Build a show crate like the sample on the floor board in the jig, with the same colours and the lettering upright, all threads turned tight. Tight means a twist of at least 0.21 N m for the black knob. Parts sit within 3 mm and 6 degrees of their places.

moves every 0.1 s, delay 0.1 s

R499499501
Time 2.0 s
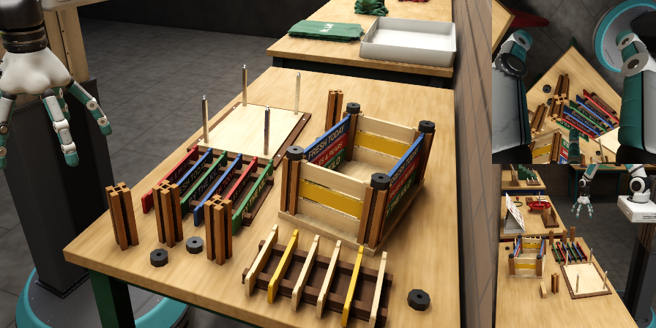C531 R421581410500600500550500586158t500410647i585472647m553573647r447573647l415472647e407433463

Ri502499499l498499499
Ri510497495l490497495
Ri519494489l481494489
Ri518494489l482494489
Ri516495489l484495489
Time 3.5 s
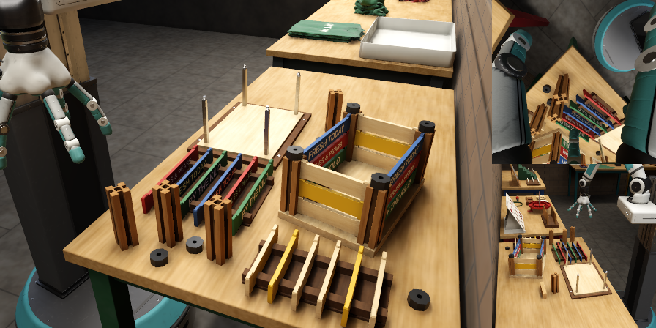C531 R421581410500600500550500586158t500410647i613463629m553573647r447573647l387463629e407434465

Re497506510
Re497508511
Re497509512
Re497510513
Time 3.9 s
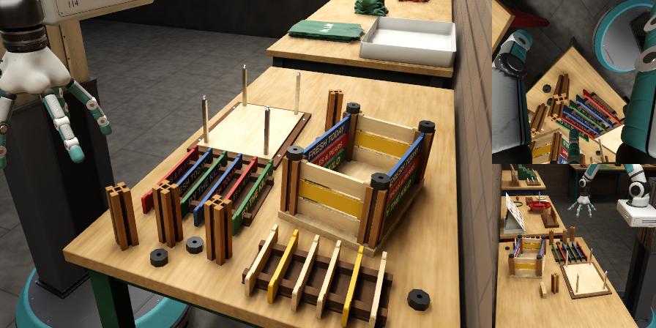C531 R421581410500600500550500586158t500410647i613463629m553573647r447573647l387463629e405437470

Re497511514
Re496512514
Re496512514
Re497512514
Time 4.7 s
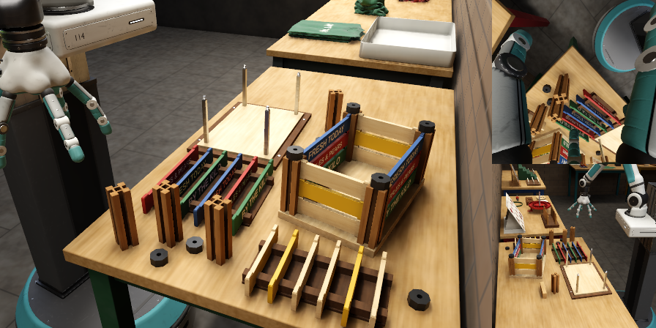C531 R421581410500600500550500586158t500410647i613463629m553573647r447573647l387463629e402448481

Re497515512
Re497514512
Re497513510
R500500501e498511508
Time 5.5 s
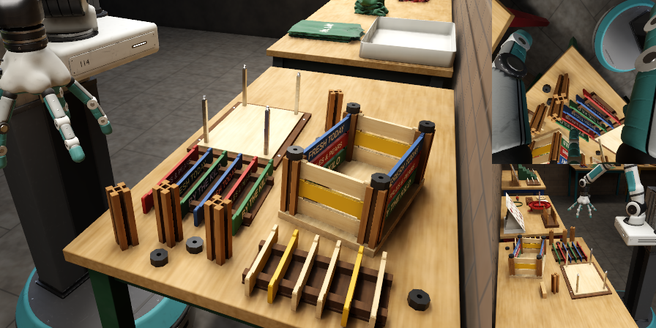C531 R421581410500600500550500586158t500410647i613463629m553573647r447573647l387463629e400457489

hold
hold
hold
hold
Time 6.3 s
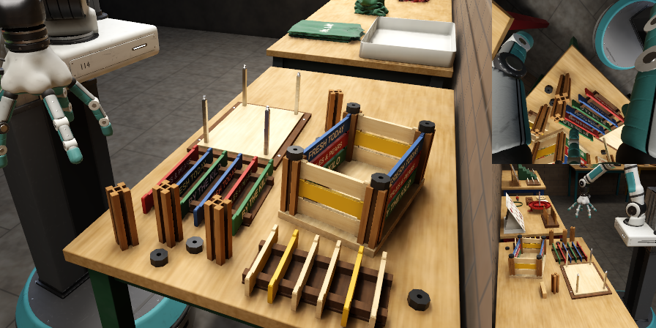C531 R423581410500600500559500581154t500415647i613463629m550569647r450569647l387463629e401458489

R510500500500517500500t500510500m494492500r506491500
R510500500500518500500t500508500m494492500r506491500
R510501501500518500500t500506500m494491500r506491500
R510501501500518499500t500505500m494491500r506491500
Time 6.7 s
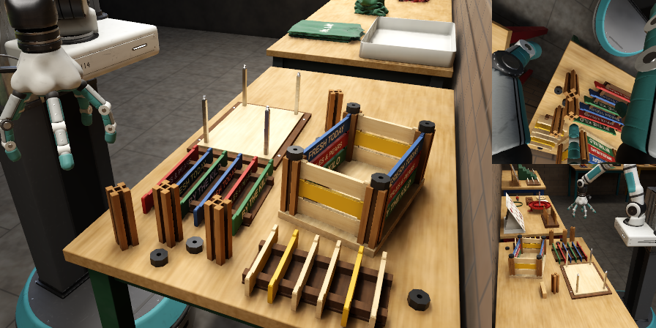C531 R427581410500600500578500562130t500426647i613463629m543559647r457558647l387463629e402459488

R510501501500518499500t500506500m494491500r506491500
R510502501500518500500t500507500m494491500r506491500
R510502501500518500500t500508500m493491500r507491500
R510502500500517500500t500508500m493491500r507491500
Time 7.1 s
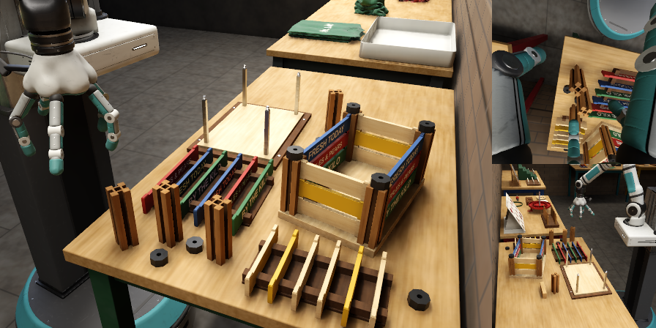C531 R433583410500600500594500535105t500435647i613463629m534547647r466547647l387463629e404459487

R510503500500517500500t500508500m493491500r507491500
R509504501500518500500t500508500m493491500r507491500
R509504501500518500500t500508500m493490500r507490500
R509504501500518499500t500508500m493490500r507490500
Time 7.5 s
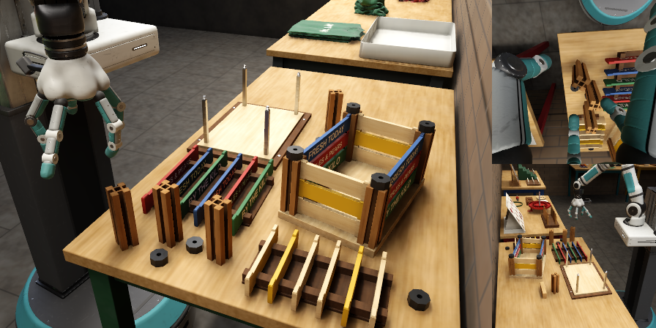C531 R437584410500600500599500512084t500443647i613463629m528538647r472538647l387463629e406460485

R509505501500518499500t500510500m497495500r503495500
R508505500499518500500t500511500m497495500r503496500
R507506500499517500500t500511500m498497500r502497500
R507507501500517500500t500508500
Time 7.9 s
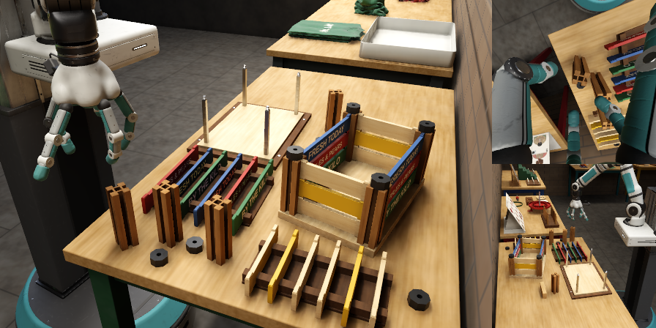C531 R441587410500600500598500482064t500457647i613463629m523531647r477531647l387463629e408461484

R506508501500518500500t500506498i498500501m496494498r505494498l502500501
R506508500500518500500t500502500i499500500m499499500r501500500l501500500
R505508501500518499500t500501500i501500500r500500499l499500500
R504509501500518499500t500506499i499500501m498498499r502498499l501500501
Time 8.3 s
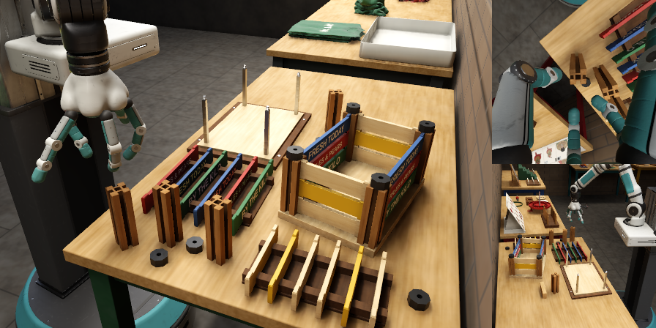C531 R444591410500600500591500458058t500460647i612464630m521528647r479529646l388464630e410463481

R503509501500517500500t500502500i501500500m501501500r499501500l499500500
R503509501500517500500
R502509501500518500500t500499501
R501510501500518500500
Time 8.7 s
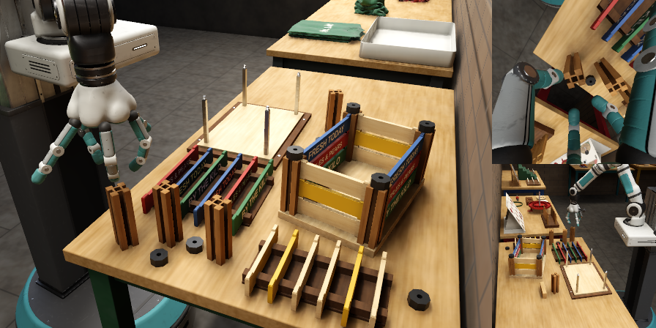C531 R445595410500600500576500435057t500463646i613463629m521529646r479529646l387463629e412464479

R501509500500517500500m500501500
R500509500500515500500
R499508501500511500500
R499506501500506499500
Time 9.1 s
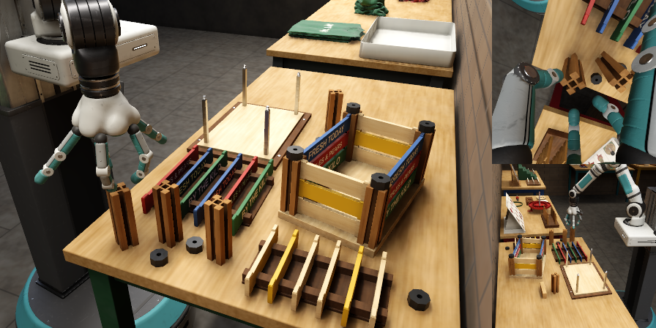C531 R446599410500600500560500420057t500463647i613463629m521530646r479530646l387463629e413466476

hold
R499500501
hold
hold
hold
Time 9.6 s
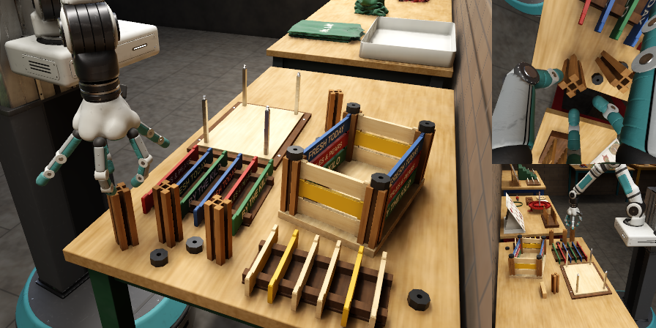C531 R446600410501600500559500419057t500463647i613463629m521530646r479530646l387463629e413466476

hold
hold
R498498501
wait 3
R500507499
R500515498t500502500m499499500r501499500
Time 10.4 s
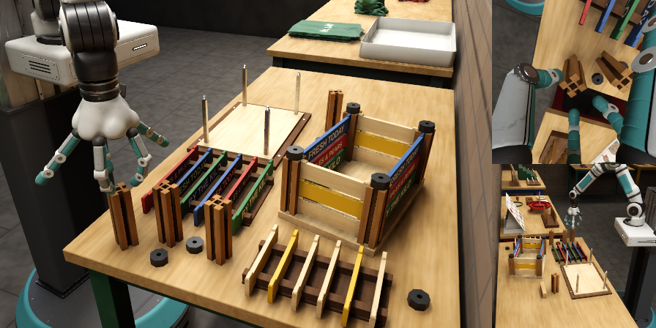C531 R446600410501600500559500419057t500463647i613463629m521530646r479530646l387463629e414467475

R499519499t500505500m497496500r502497500
R499518500t500505500
R499515501499500500500t500505500m497496500r502496500
R499510501t500505500m497496500r502497500
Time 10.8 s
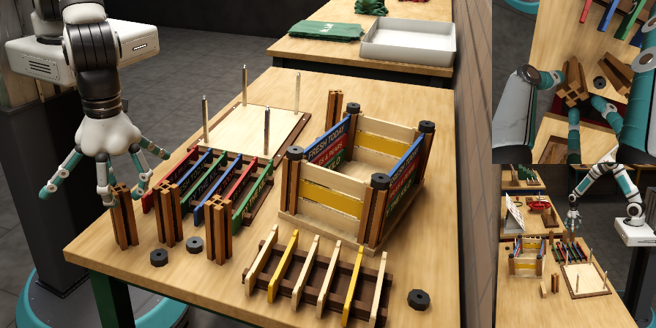C531 R446609410500600500559500419050t500468647i613463629m519527646r480527646l387463629e416470471

R500505501t500505500m497496500r503497500
Rt500505500m497496500r503497500
Rt500505500m497496500r503497500
R499499501t500505500m497496500r502496500
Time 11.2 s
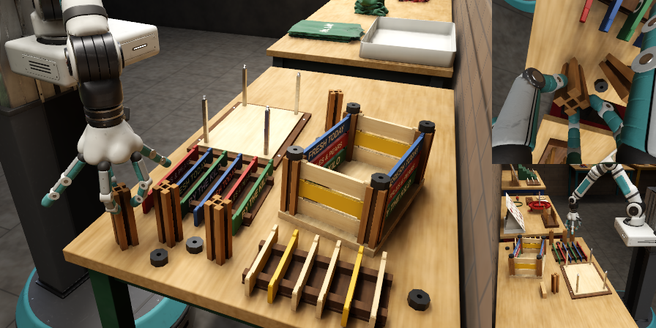C531 R446611410500600500559499419040t500473647i613463629m516522647r483524646l387463629e416471470

Rt500505500m497496500r502496500
R499498501t500500499m500500499r502496500
R499490501500499500500t500505498m498496498r502498499
R500479501500498500500t500514493i498501502m493489494r506492495l502501502
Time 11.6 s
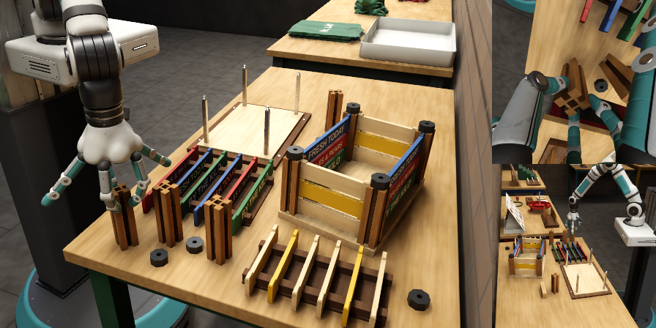C531 R446610410500600500559500419035t500475647i613463629m515521647r485521647l387463629e416470471

R501463504500496500500t500523488i495502505m489483491r510486491l505502505
R501452508500494500500t500524486i493502506m488482489r511484490l507502506
R503447514500493500500i493502506m490482489r509484491l507502506
R506449521501493501500i494502505r508485491l506502505
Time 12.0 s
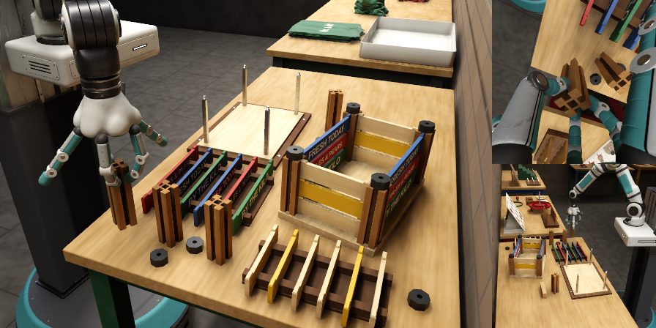C531 R446593412501600499564499424029t500478646i608465634m511520646r489520645l392465634e411462483

R509455529501493501500i494502505m491483490l506502505
R511461536500493500500
R513469543500493500500
R515478548501493500500
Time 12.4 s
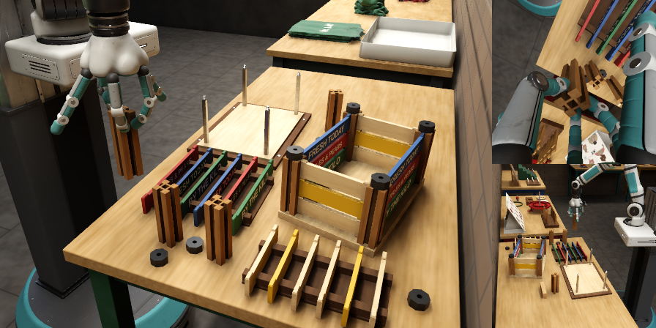C531 R451575426500600499572499431028t500478646i602467639m510520645r489519644l398467639e404455500

R516487550501493500500
R516493551501493500500
R516497552501493500500
R516499552501493500500
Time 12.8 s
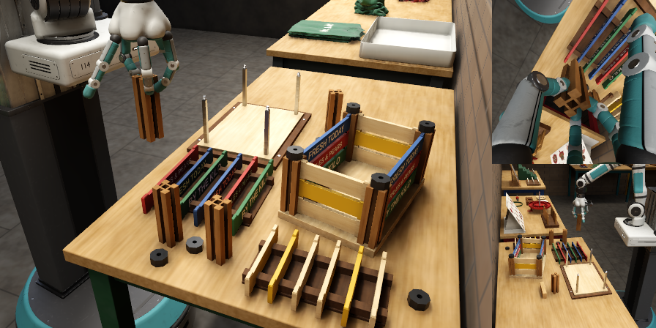C531 R458570448499600499579500439028t500478646i601467639m509520645r489519644l399467639e398453513

R516500552501493500500
R517500552501493499500
R517500552501493499500
R517500552501493500500
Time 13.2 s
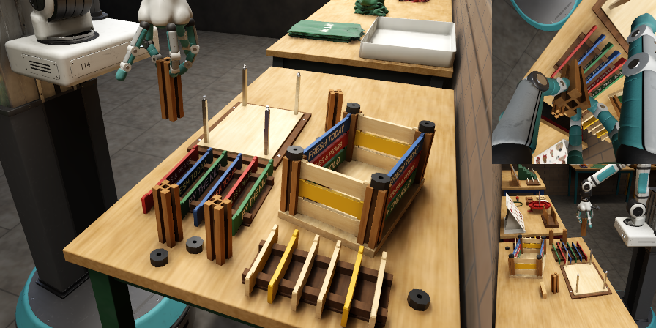C531 R465570471500600499585500448028t500478646i601467639m509520645r489519644l399467639e392453519

R517501552501493500500
R517500551501493500500
R516500549501493500500
R515500545501494499500
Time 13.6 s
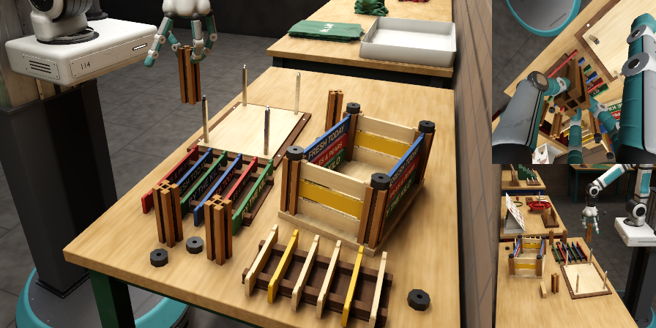C531 R472570494499600499590501457028t500478646i601467639m509520645r489519644l399467639e390453519

R511500534501496499500
R507500521502497500500
R503500509
Rt500517491i498501501m496487494r504489495l502501501
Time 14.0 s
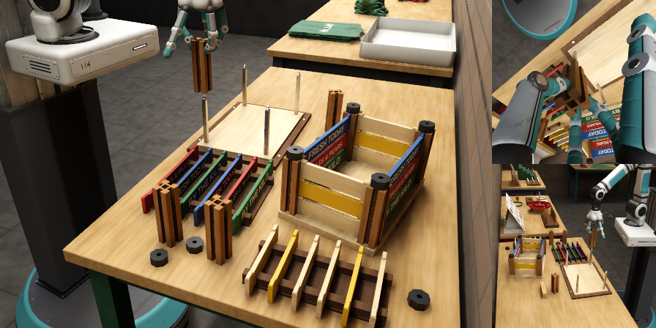C531 R476570507499600500593501463028t500478646i601467639m509520645r489519644l399467639e392453518

R500499500t500516491m496488494r504490495
hold
Ri497501502r504490495l503501502
Ri496501502l504501502
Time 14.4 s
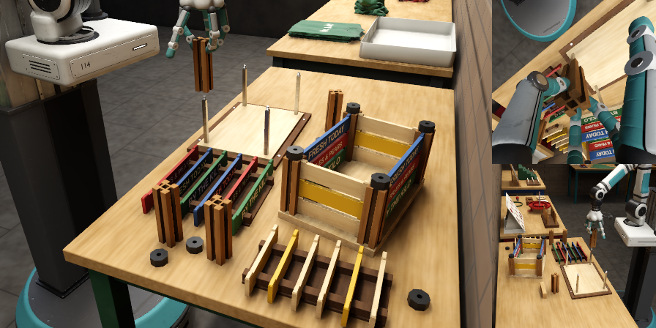C531 R477570508499600500593501463028t500478646i599468641m509520645r489520645l401468641e392453518

R499500498
hold
R499499498i497501502l503501502
Ri496501502l504501502
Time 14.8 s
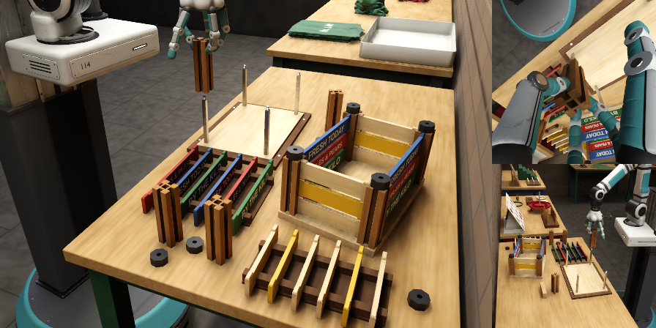C531 R477570508499600501593501463028t500478646i594469643m509520645r489520645l406469643e392453518

hold
Ri499500500l501500500
R499502499i499500500l501500500
R499506498500499500500i498501500l502501500
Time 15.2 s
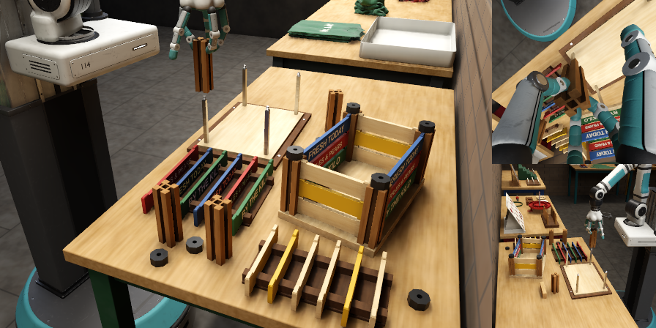C531 R477570507499600501593501463028t500478646i591470644m509520645r489520645l409470644e392453518

R499508497
R499508498
R499508499
R498508499
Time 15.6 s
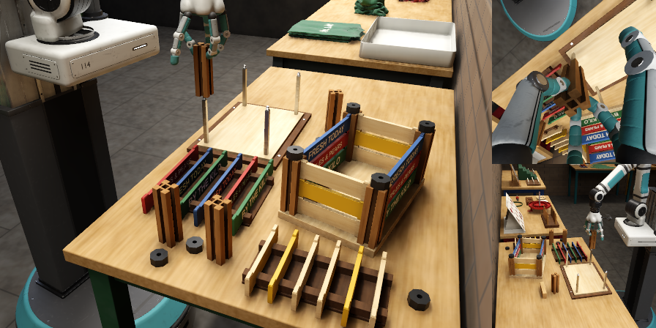C531 R477574507499600500593501464028t500478646i589471645m509520645r489520645l411471645e395453518

R498511499
R499517499
R499524499
R499532499
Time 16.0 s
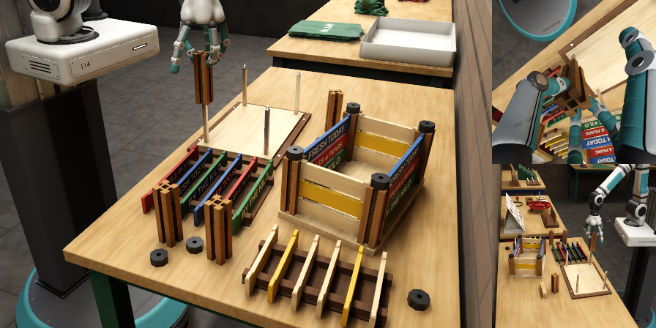C531 R477580507499600500593501464028t500478646i589471645m509520645r489520645l411471645e401453517

R499537499t500517491m495487494r505489495
R499539499t500516491m496487494r504490495
R499536500t500518490m495486493r505488494
R499532500t500520488m494484491r506486492
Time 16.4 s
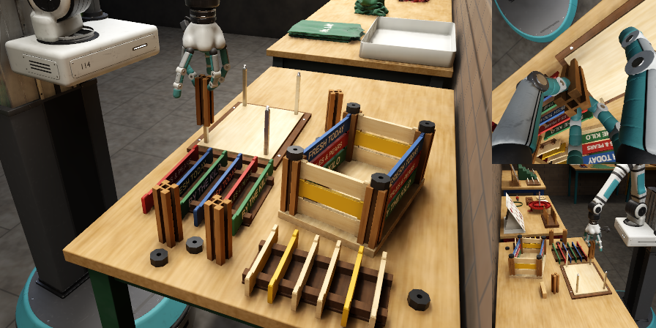C531 R477597507498600500593502464028t500478646i589471645m509520645r489520645l411471645e416456515

R499525500t500523486m492483490r508485491
R499516499t500520489i500500501m494484492r506487493l500500501
R499507499t500518490m495486493r505489494
Rt500516492m496488495r504490496
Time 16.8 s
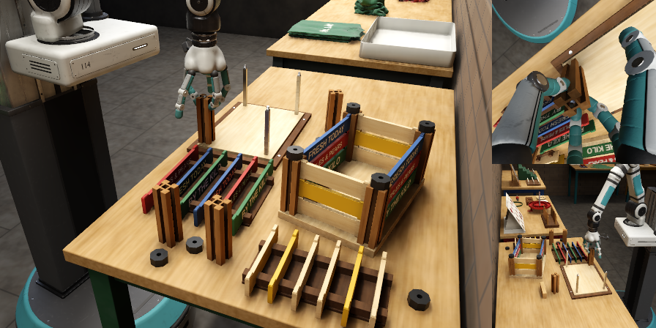C531 R477607507499600501593502464028t500478646i589471645m509520645r490520644l411471645e423458514

R499500500t500517491m496487494r504489495
Rt500519489m494485492r505487493
Rt500521487m493483491r507486492
Rt500518489i502499498m494486492r505488493l498499498
Rt500505495i512496493m501496497r499497498l488496493
Rt500490500i517494489m509507501r491507502l483494489
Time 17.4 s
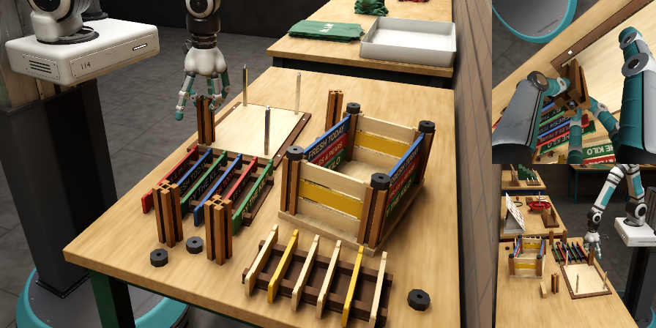C531 R477607507499600500593501464028t500478646i589471645m509520645r490520644l411471645e423458514

Rt500485501i517494489m512511502r489510503l483494489
Rt500485502i512496491m513511503r488511503l488496491
Ri509497493m508507501r494507501l491497493
Rt500497500i506498495m503502500r498503500l494498495
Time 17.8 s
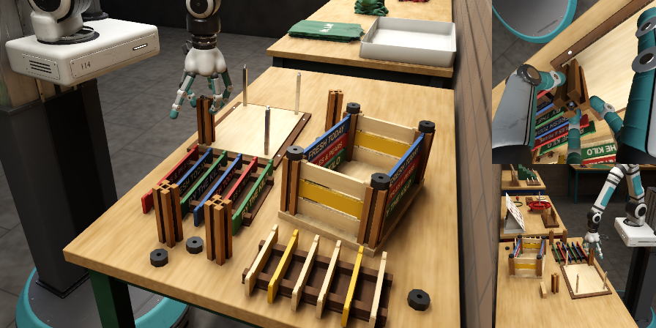C531 R477607507499600500593501464056t500463646i608465633m520529647r479529647l392465633e423458514

hold
Rt500501500
Rt500501500i501500499l499500499
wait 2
R499495499
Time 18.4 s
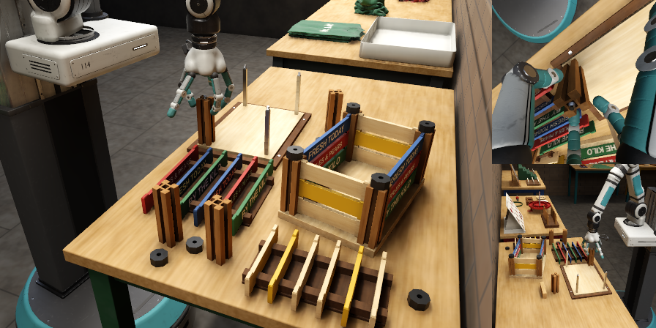C531 R477607507499600500593501464059t500463646i613463629m522530646r478530647l387463629e423458514

R499491499
R498487500
R498484498
R498478489500502500500
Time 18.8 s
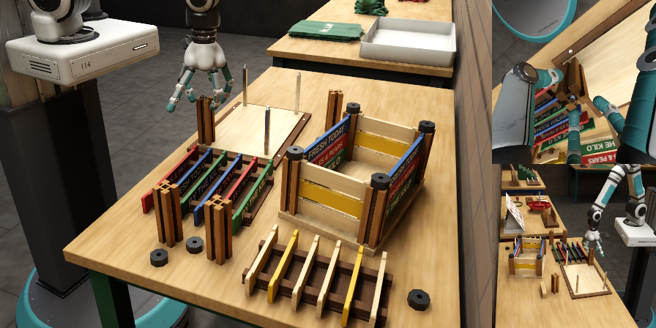C531 R477602506499600500593501464059t500463646i613463629m522530646r478530647l387463629e418457515

R496474478500503500500
R494479464500504500500
R494488454500504500500
R494495449500504500500
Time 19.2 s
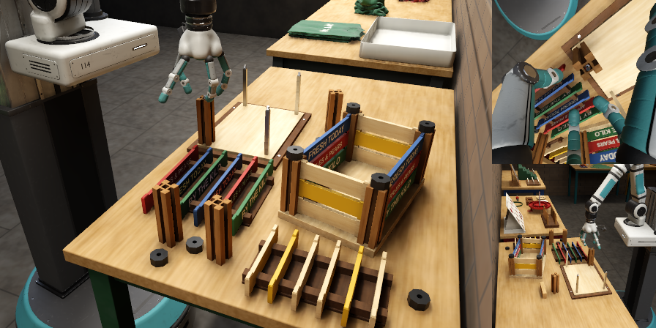C531 R475593492499600501591501459059t500463646i613463629m522530646r478530647l387463629e411455512

R494497448499504500500
R493498448499504500500
R493499449499504500500
R493500448499504500500
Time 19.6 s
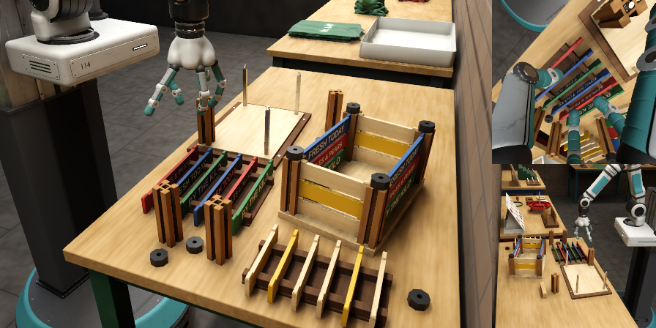C531 R473593470500600501588501453059t500463646i613463629m522530646r478530647l387463629e413456506

R493500448499504500500
R493500449499504500500
R493500449499504500500
R493500448499504500500
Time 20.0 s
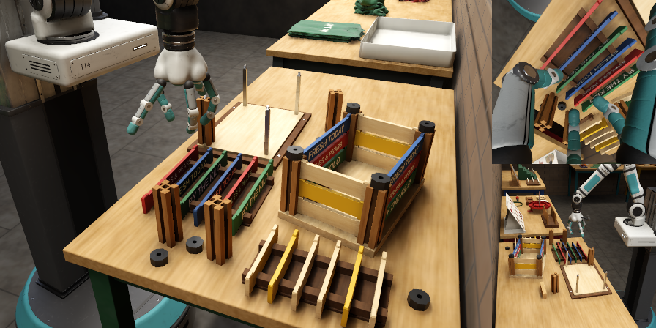C531 R470593447500600501585501448059t500463646i613463629m522530646r478530647l387463629e417459496

R493501449499504500500
R493503450499504500500
R494505450499504500500
R494508454499503500500
